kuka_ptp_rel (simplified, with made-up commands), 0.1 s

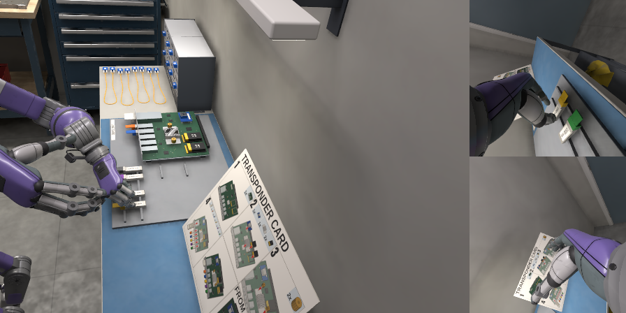R joints 39 75 41 139 -115 95 -42, 421 -356 414, 86 43 -27, 35 -89 -30, 96, tips 15 -12 123, 21 106 124, 4 106 125, -13 107 122. L joints 67 22 -58 115 33 -64 -33, 492 -68 48, 64 -1 -77, 1 100 0, 11, tips 15 -28 124, 15 -65 125, 6 -44 75, -10 -40 66. Torso joints 439. Base. Camera 487 -845 815, 28 74 -61, 96 -27 11

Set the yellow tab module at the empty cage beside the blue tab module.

L: PTP_REL {A1 -0.48, A2 0.23, A3 -0.32, A4 -0.43, A5 -0.15, A6 1.00, A7 -0.45}
